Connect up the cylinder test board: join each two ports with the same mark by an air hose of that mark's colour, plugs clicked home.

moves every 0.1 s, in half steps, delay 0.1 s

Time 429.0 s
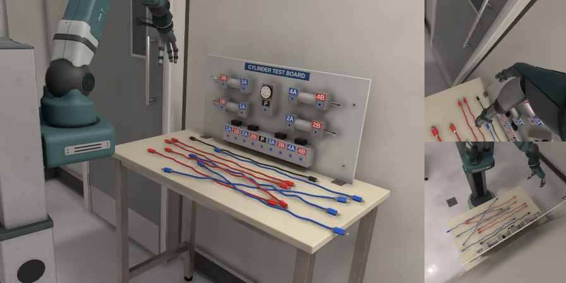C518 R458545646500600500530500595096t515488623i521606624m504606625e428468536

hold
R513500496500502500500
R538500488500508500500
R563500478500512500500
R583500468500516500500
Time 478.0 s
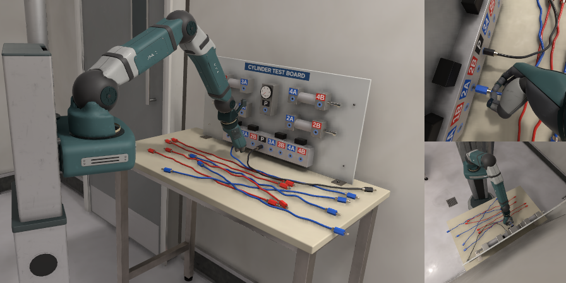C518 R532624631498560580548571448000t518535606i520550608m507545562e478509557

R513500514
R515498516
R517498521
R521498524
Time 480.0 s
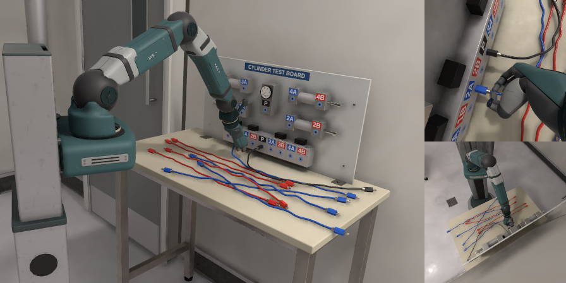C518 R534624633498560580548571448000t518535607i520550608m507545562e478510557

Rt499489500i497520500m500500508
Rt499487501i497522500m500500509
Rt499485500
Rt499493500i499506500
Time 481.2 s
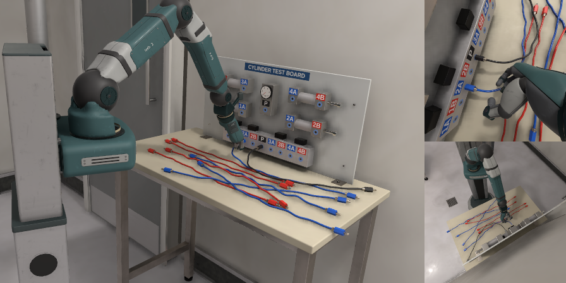C518 R529616623498560580550570449021t517522607i517572608m506544575e475498551

R444474517498466485500
R449478524498466483500
R452480527500466484500
R453480529500466484500
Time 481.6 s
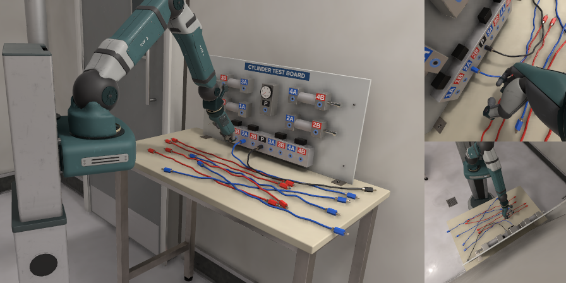C518 R515609625486561578569563463021t517522606i517572608m506544574e468492549

R455482530499466481500
R453484529499466481500
R453486529501466482500
R453488531501468482500
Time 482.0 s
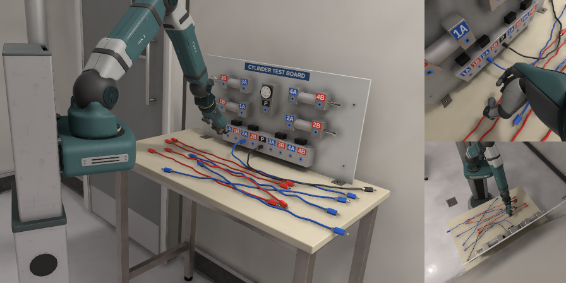C518 R506606630475564572583552482021t517522606i517572608m506544574e464490550

R455494532501468482500
R453498531501468482500
R453502531501468480500
R455506532501468480500
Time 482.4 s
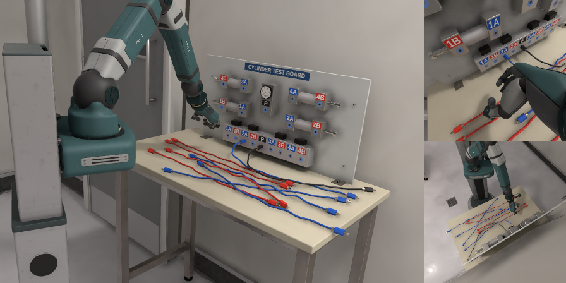C518 R496605637469568566592540503021t517522606i517572608m506544574e460489552

R455510532501468480500
R455512532501468480500
R455514532502468478500
R455516532502470478500
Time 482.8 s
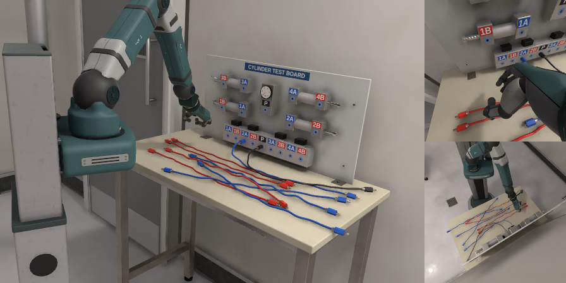C518 R487607643465573558594525525021t517522606i517572608m506544574e457491555

R452518533502470478500
R452520533502470478500
R455526532502472478500
R458534529503474480500
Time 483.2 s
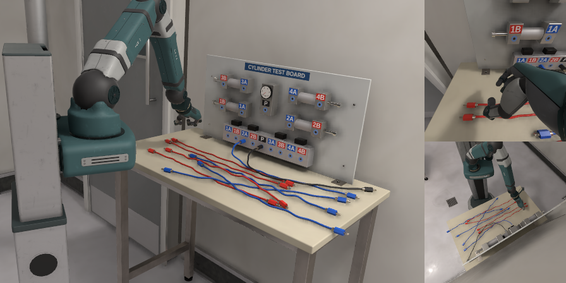C518 R477611649466579551589509545021t517522606i517572608m506544574e454495561

R470542521502482484500
R480546514502488490500
R490530506
R496512501
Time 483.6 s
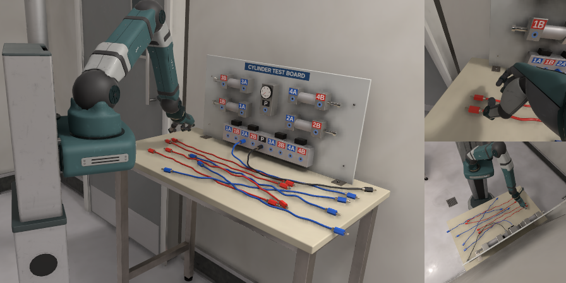C518 R472620653468581548583500556021t517522606i517572608m506544574e453503567

hold
hold
R502516509t501505500i501495500
R502530517
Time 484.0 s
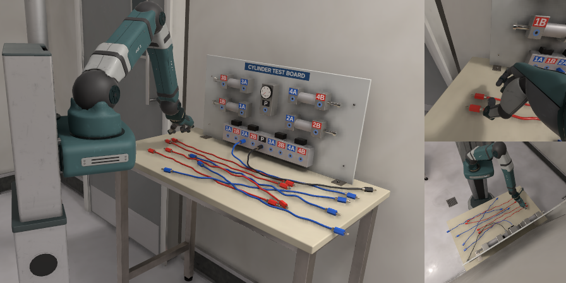C518 R472621653467581548583500556021t517522606i517572608m506544574e453504568

R503540521498498500500i501495500
R503540521t500502500i500495500
R502538515t500501500
R502534509t500502500
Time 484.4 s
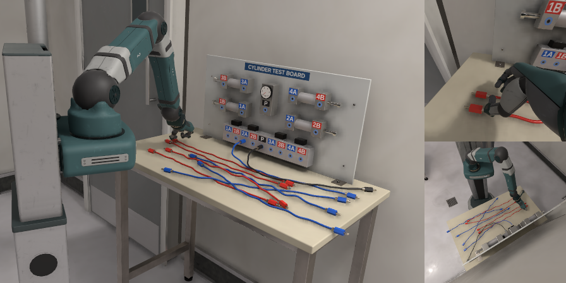C518 R472629658467582547582500557012t517527607i517566608m506543574e454511572

R501524504t500503500
R500518500t500500499i501497499
Rt500504498i501493497m500500498
Rt500501499i500498499m501500500
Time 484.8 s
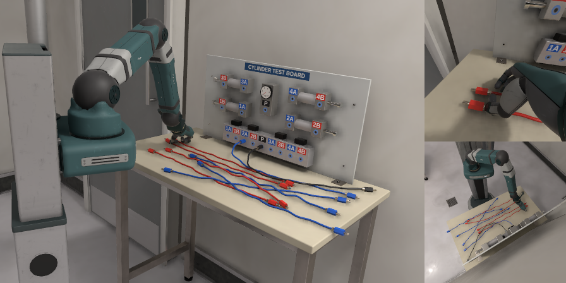C518 R472634659467582547582500557009t518529606i518563608m506543574e454516574

Rt500504499i501497499m500500499
Rt499500501i499504501m500500502
Ri499503501
Rt499499502
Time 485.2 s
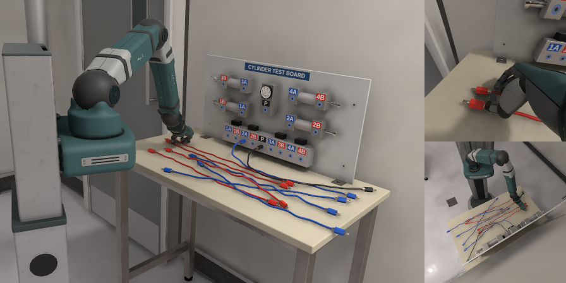C518 R472634659467582547582500557007t518531605i518562607m506543573e454516574

Rt499502501i500499501
Rt499505501i500496501
Rt499505500i500495500
Ri501495500
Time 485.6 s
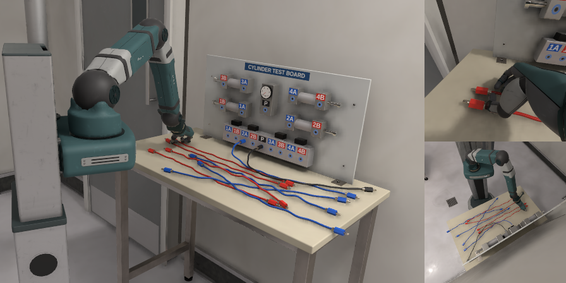C518 R472634658467582547582500557005t518532607i518561608m506543574e454516574

Ri501494499
Ri501495500
Rt499498500i500495500
Rt499497500i500495500
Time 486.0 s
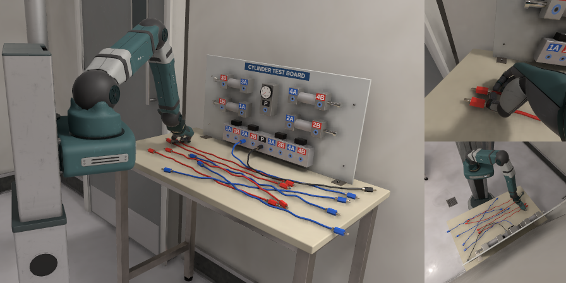C518 R472634659467582547582500557000t518535607i519555608m506543574e454516574

Ri500495499
Rt499498500i501495499
Rt499500500i500497499
Rt500508497i501494496m500500499
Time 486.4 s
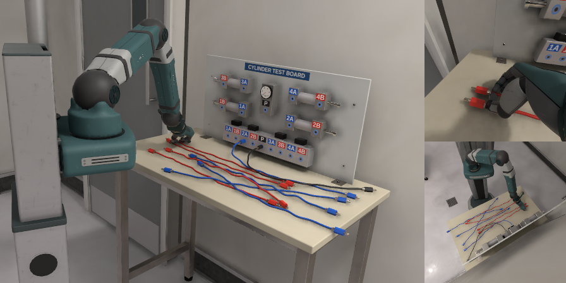C518 R472634659467582547582500557000t518532606i519551608m506543574e454516574

Rt501518491i503486489m500500497
Rt502525484i505479481
Rt502525484m500500497
R511492490500502500500i505479482m500500497
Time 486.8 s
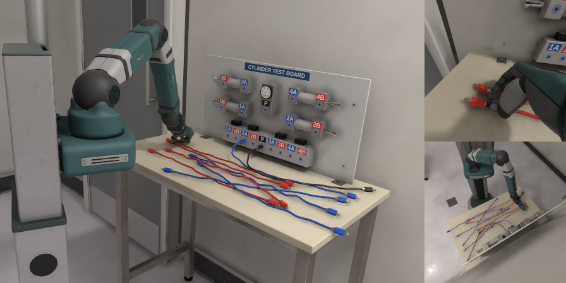C518 R472634658467582547582500557000t519535606i520550607m506543572e454516574

R524480477500506500500m500500497
R544478457502510500500m500500497
R560482441502514500500t502521486i505481484m500500497
R569490431500516500500t502518490i504484488m500500497
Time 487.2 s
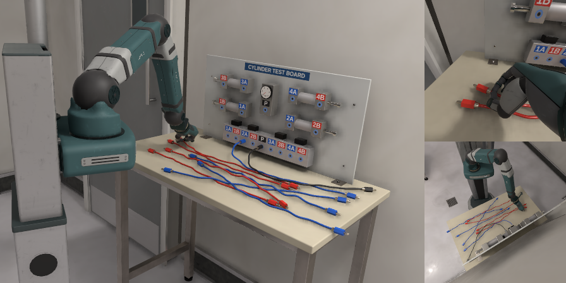C518 R477631654469581549585500553000t519536606i519550608m506543568e457512571

R576492426500518500500t501514493i503487491m500500497
R579492423500518500500t501513493i503488491m500500497
R580490421500520500500
R567484422499522504500t501514492i503487490m500501498
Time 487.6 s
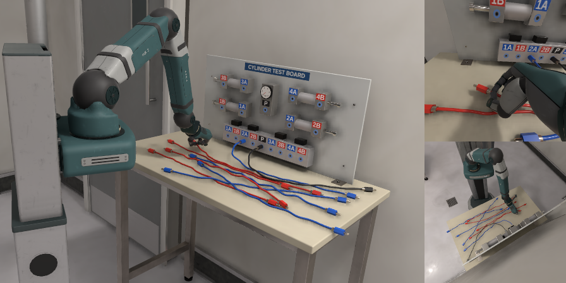C518 R494629637476581553591500541000t519536607i519550608m506543564e464508565

R551476422501526513500
R529468427501528519500t501516491i503485489m500502499
R506462436502526523500t501515492i503486490m500501499
R494460443502526525500t501514492i503487490
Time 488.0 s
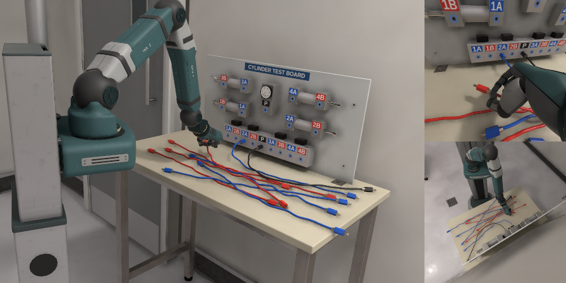C518 R503623622479579558597509523000t519536607i519550608m506545563e469501557

R491460446502528525500t501515491i503486489
R493466453502528525500t501514492i503487490
R498472458502528525500t501515491i503486489
R506480467502528523500t501514492i503487490
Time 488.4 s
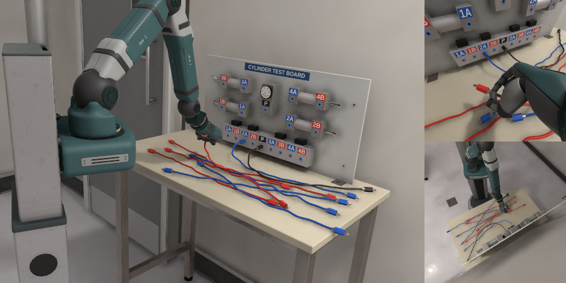C518 R502616613477574564597525506000t519536607i519550608m506545562e466490549

R515486475502530523500t501513493i503488491
R523494483502530523500
R530500489503530521500
R536508495501530521500
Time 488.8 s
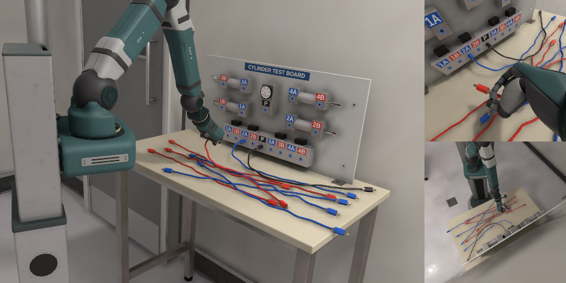C518 R505613607480568571589543484000t518536607i519550608m506545562e466486544

R543514501501530521500
R552518507501532521500t501514492i503487490
R557524512501532519500t501516490i503485488
R563526518501532519500t501519488i504483486
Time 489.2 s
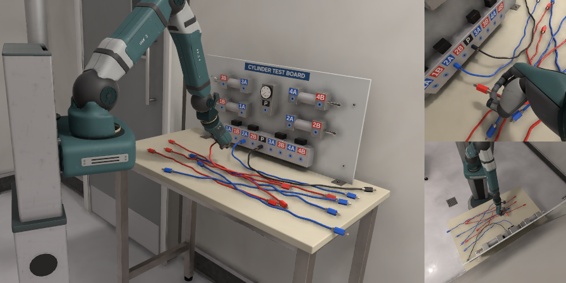C518 R513615608485565575577555468000t518536607i519550608m506545562e469489545

R568526523501532519500t502521486i505481484
R573524531502530517500t502523484i505479482
R573520539501524513500t503525482i506478480
R562512540500516508500
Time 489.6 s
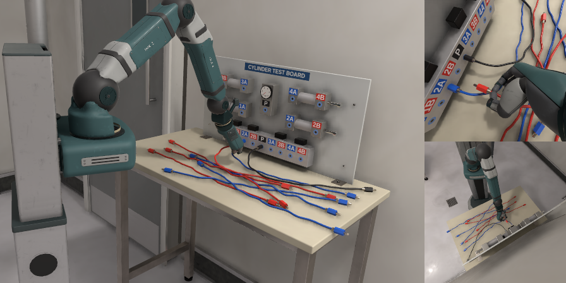C518 R529621614495562578558565451000t518536607i519550608m506545562e476497549

R547504535
R528500521t503525482
hold
Rt503524483i506478481
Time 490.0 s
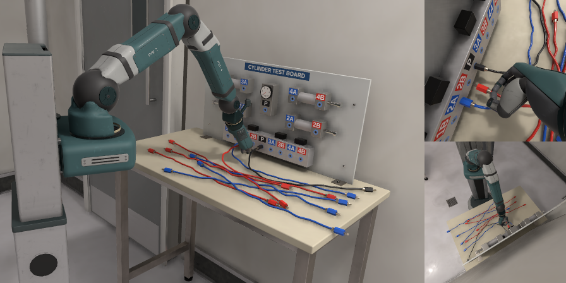C518 R537622621497563578554567449000t518536607i519550608m506545562e480505552

Rt503525482i506478480
R502500500t502522485i505480483
R506500501503500495500t502518489i504483487m500501498
R509498504507496489500t501515492i503486490
R509500506507496489500t501516490i503485488m500500499
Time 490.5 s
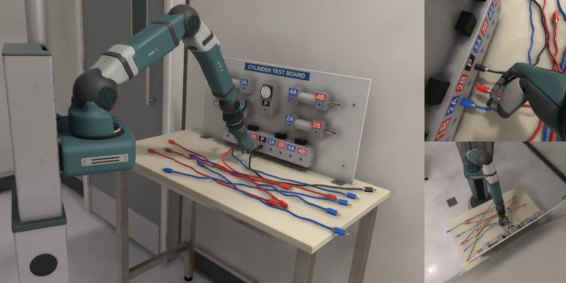C518 R537622621497562578554567449000t518536607i519550608m506545562e480505552

R506502508t501519488i504483486m500499501
R506504508t502521486i505481484m500499502
R506504510t502524484i505479481
R504506509t503526482i506477479
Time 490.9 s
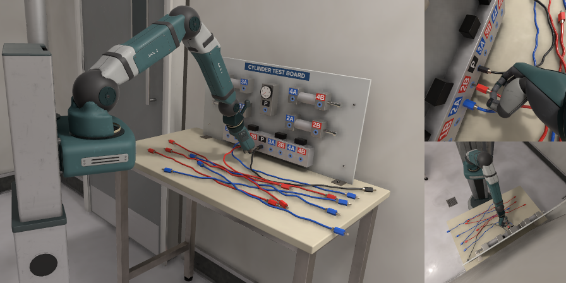C518 R539622622499559581558566452000t518536607i519550608m506545561e481506552

R504506509t503526481
R506504510
R508498510
R507496512
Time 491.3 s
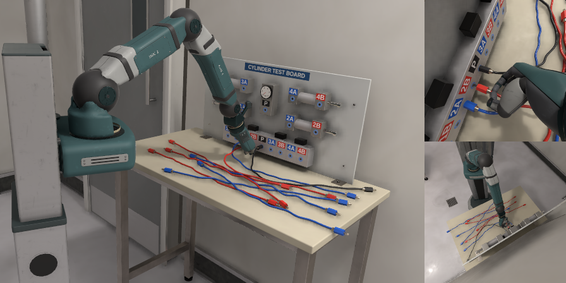C518 R540624623499559580558566452000t518536607i519550608m506545562e482507553

hold
hold
R500500506
R494498500
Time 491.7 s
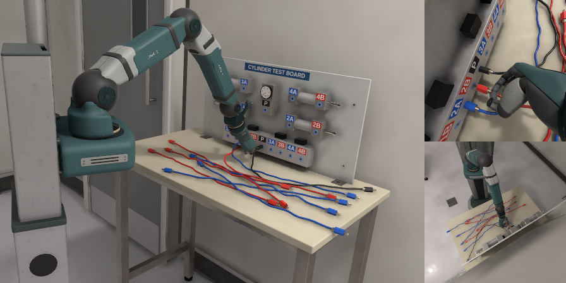C518 R540623623499559581558566452000t518536607i519550608m506545562e482507553

R489496495
R487490493
R489494493
Ri506477478
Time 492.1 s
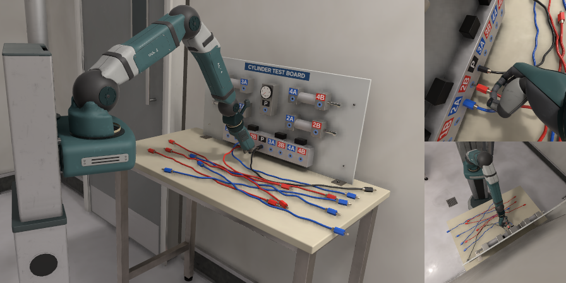C518 R539622622499559581559566453000t518536607i519550609m506545562e481505552

Rt502523484i505480482
Rt502519487i504482485m500501499
R500498500t501515491i503486489
R503498503t501514492i503487490
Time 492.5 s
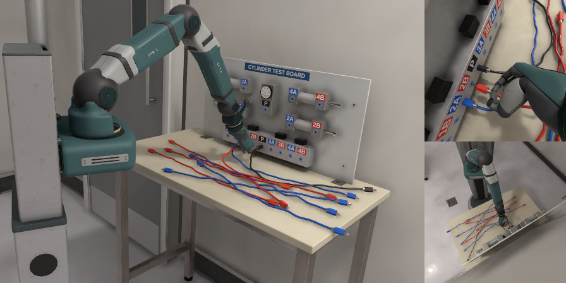C518 R538622621499559581559566453000t518536607i519550609m506545562e481505552

R507500506
R506502508t501515491i503486489m500499501
R506504508t502518489i504484487
R504504507t502520487i505482485
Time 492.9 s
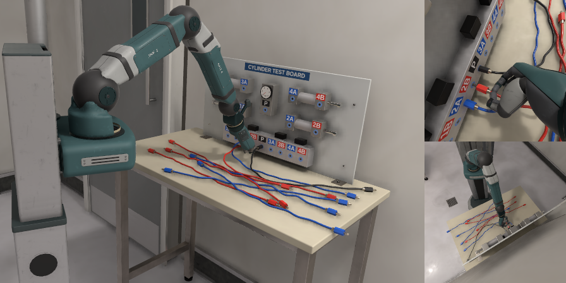C518 R539622622499559581558566452000t518536607i519550609m506545562e481506552

R504504507t502522485i505480483
R506502510t503524483i506479481
R508500510t503526481i506477478
hold
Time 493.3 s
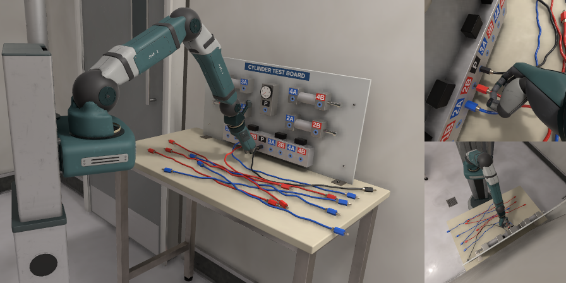C518 R540623623499559580558566452000t518536607i519550608m506545562e482507552

hold
R502498509
hold
R502498509500500500500
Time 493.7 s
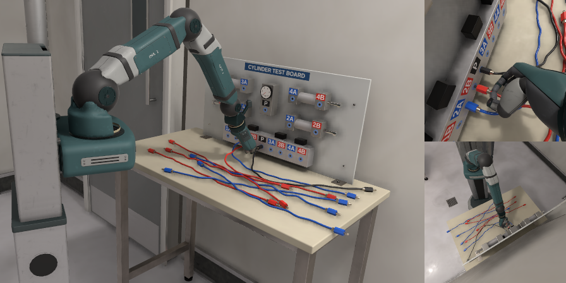C518 R541623623499559581558566452000t518536607i519550608m506545562e482507552

R502496509499510510500
R504494509498520518500
R504496509494526523500
R504500509494528525500
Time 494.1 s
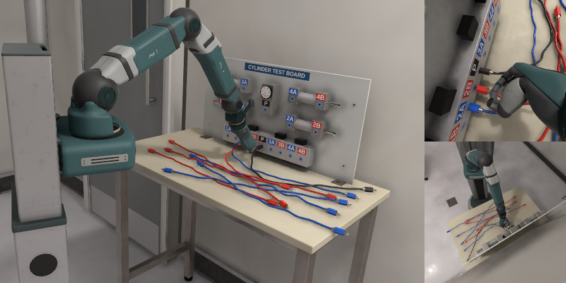C518 R541622624502560580547570446000t518536607i519550608m506545562e481507553

R506500510492528525500
R508500510490526522500
R511502513492516515500
R515502516
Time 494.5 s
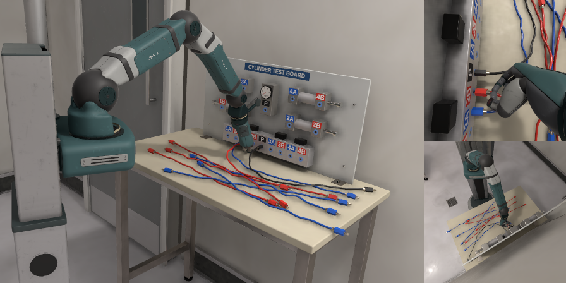C518 R541622624506566575525572435000t518536607i519550608m506545562e482509554

R518500519
R523502524
R526502527i506477479
R529502532
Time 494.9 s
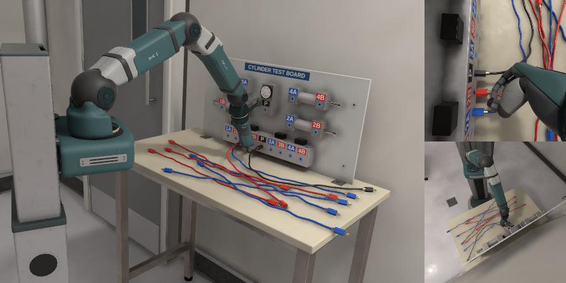C518 R541621624506566575523572434000t518537607i519551608m506545562e482511555

R532502535
R536504538
R541504541t504524483
R509510506500500502500
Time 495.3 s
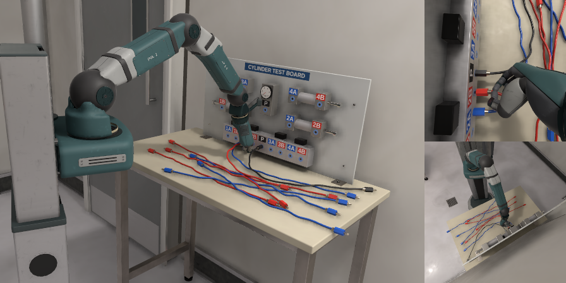C518 R541621624506566575523572434000t518538605i519552607m506545562e482512555

Rt504523485i506475482
Rt504524483i506476480
hold
Rt503522485i505478482m500500501
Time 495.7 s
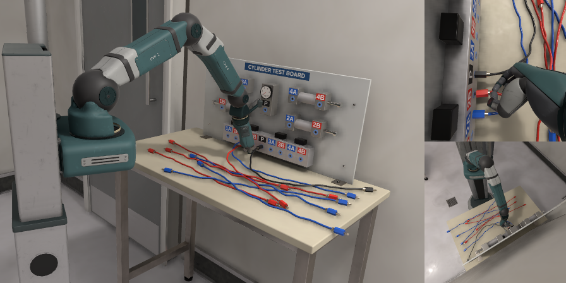C518 R542622624506566575523572434000t518537606i519551608m506545562e482511555

Rt503520487i505480484
R506502508t502517490i504482487m500500502
R504500507t502515492i504484489m500500502
R503502505t501512493i503486491m500499503
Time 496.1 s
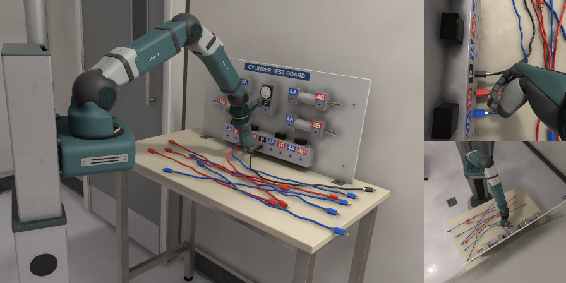C518 R542622624506566574523572434000t518537607i519551608m506545564e482511555

R503502505t501510495i503488493m500499503
Rt501507497i502491495m500499503
R504498507500500500500t501505498i502492496m500500503
R507492512m500500503
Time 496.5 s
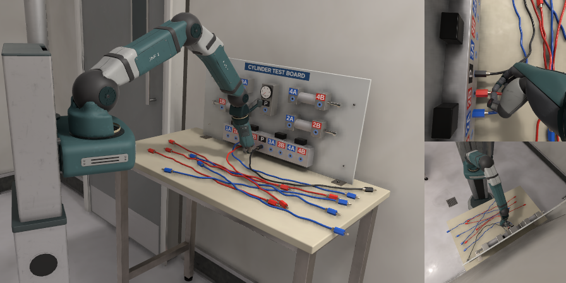C518 R542622624506567574523572434000t517536607i519552609m507543567e482510555

R510490517i501492495m500500503
R511496515500502500500t500504498
R511498513t501505498
R510502511t501505497i501495496
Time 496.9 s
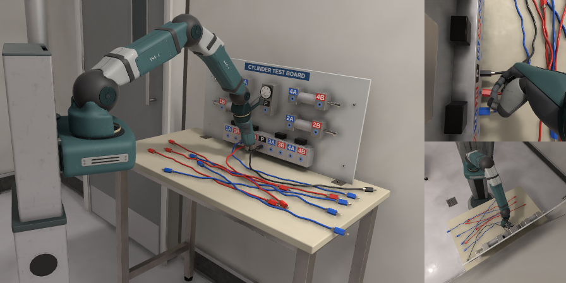C518 R544621627507566575522572434000t517538606i520548607m507543570e482511555

R511502515t501506497i501494496
R514502518
R513502516t501507497i501493496m500500499
Rt501507496i501493495
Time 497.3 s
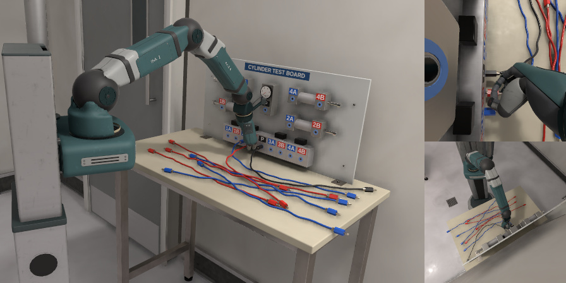C518 R546621629507566575522572434000t517538606i520548607m507543570e483514556

R496502499t501508496i501492495
R482502483
R476502480t502509495i502491494
R480504482t502510495i502491493m500500499
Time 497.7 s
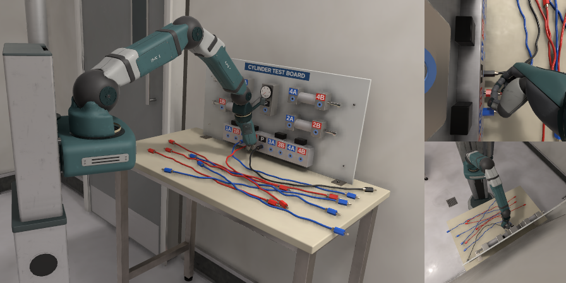C518 R544621627507566575522572434000t517538606i520547607m507543569e483513555

R489502493500498500500
Rt501511494i502490492
Rt502512494
Rt502512493
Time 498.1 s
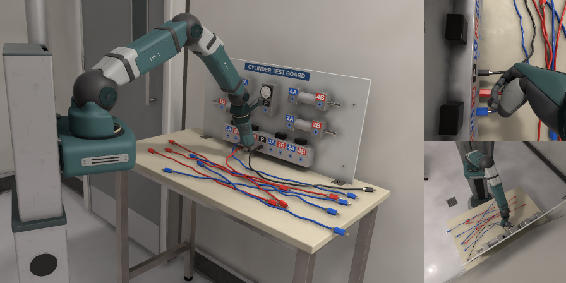C518 R542621626507566575523572434000t517538606i520547607m507543568e482511555

Rt502513493i503489491m500501499
Ri503488491
Rt502514492i503488490
R498500500m500500499
Rt502515491i503487489
Rt502513493i502492493m500500499
Rt501508495i501496495m500500497
Rt501504498i501499498
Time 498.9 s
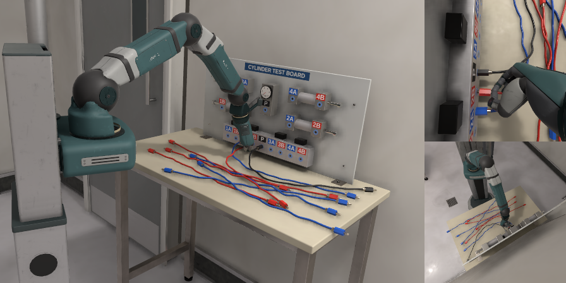C518 R542621626507566575523572434000t517538606i520548607m507544567e482511555

Rt500500499i500499499m500500497
Rt501507496i501491495m500500499
R502506500t503516490i503484488m500500501
R503514503t503518489i504483487
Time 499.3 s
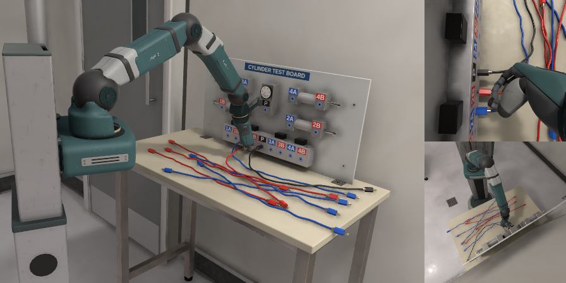C518 R542621626507566575523572434000t517538606i520548607m507544564e482511555

R505512505t503519489
R508506508t503518489
R511502513t503516491i504486489
R513504516t502514492i503487490
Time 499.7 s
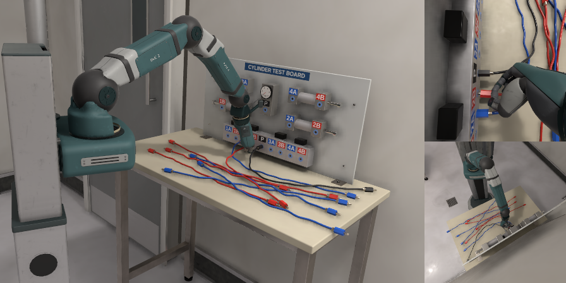C518 R543623626507566575522572434000t517538606i520548607m507544565e483513555

R515504520i503486490m500500501
R518504525t503515491
R515506522t503516491i504485489
R506508516
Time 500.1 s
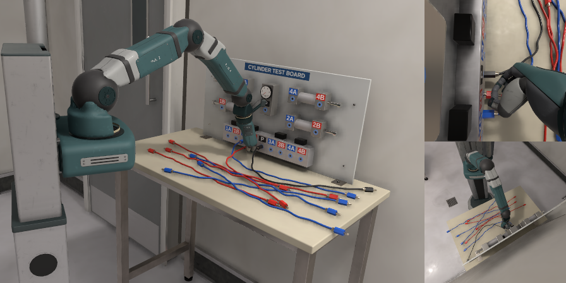C518 R546622628507566575522572434000t517538605i520548607m507544565e484515556

R493508502t503517490i504485488
R479508486i504484488
R475506483t503518489i504484487
R481504487
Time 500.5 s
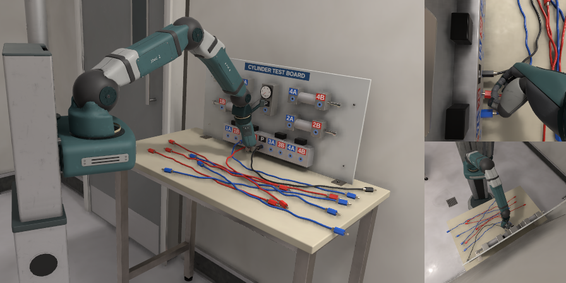C518 R544623627507566575522572434000t517538606i520548607m507544565e483513556

Rt503519488i504483486m500500499
R498500500i504483485
Rt503520487i504482485
hold
Rt504520486i505482484m500501499
